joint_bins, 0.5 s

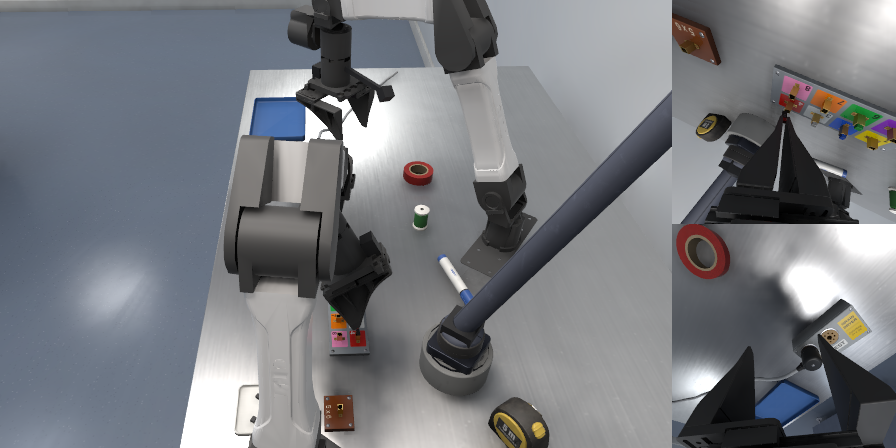R joints 0 24 76 79 90 3, 398 -294 116, 0 0 -100, 5 100 0, 75. L joints 59 14 110 70 58 -83, 148 49 42, -55 -10 -83, 58 -76 -29, 5. Camera -146 482 687, 45 -60 -66, -80 -60 0

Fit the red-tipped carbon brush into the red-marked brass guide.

128 128 128 128 128 128 255 135 118 137 114 139 139 0
